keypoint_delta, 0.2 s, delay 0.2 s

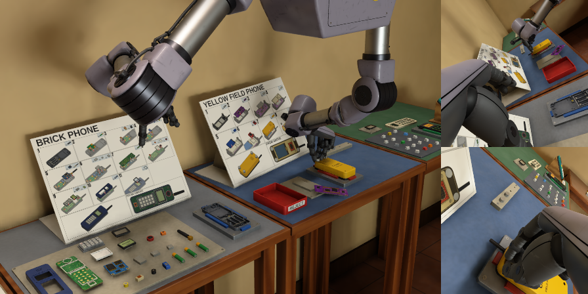R 309 710 1716, 0 100 0, 73 1 68, 5, tips 16 35 124, 21 54 125, 5 56 126, -11 40 59, -27 39 54. L -177 474 1341, 14 99 11, -64 17 -75, 96, tips 15 12 123, 26 -105 124, 5 -106 125, -16 -106 122, -40 -102 103. Base. Camera 767, -1 36 93, 100 3 0

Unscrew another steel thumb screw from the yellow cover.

R500500499521500499481500504t500511497i500497499m500494497r500501498l500501497 L500500500501500500501500500t500500500m500500500 B500500500
